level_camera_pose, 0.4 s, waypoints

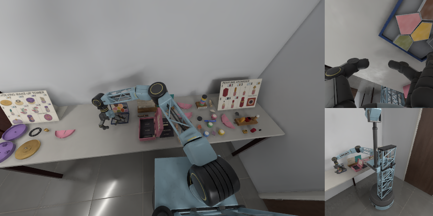R -451 857 485, 5 96 -26, 83 10 54, 48, tips 0 -37 158, 30 125 157, 0 34 160, -30 124 157. Base. Camera 1705, 0 78 63, 100 0 0
R387714371505596474583510554048t500500500i500500500m500500500r500500500 B500500500

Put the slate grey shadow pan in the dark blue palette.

R387715371506596474582510556048
